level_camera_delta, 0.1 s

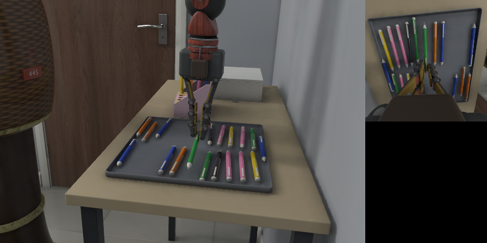R 43 284 741, -1 100 -1, -98 -1 20, 9. Base. Camera 347, 1 34 94, 100 -2 0

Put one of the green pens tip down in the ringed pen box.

R498494505500500499491 B500500500
